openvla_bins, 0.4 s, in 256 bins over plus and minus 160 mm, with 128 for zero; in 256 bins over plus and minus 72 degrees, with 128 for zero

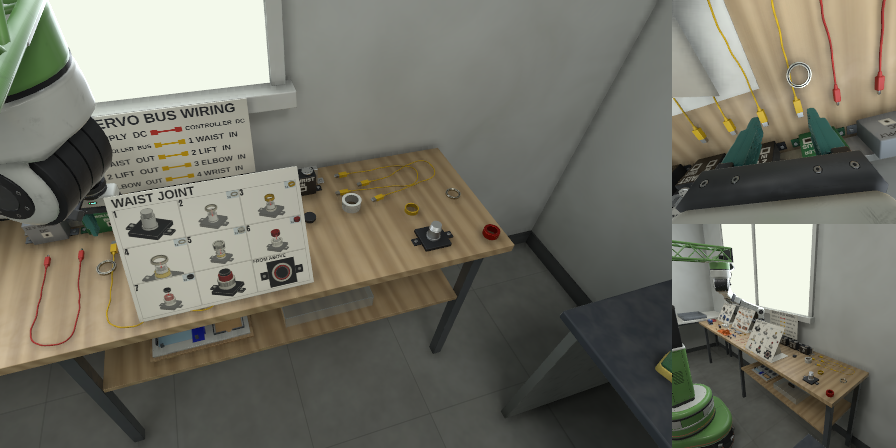R -561 9 1056, -4 69 72, -98 11 -16, 63. Base. Camera 895, 4 -69 -72

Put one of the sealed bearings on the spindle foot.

112 174 123 129 112 111 171 128 128 128
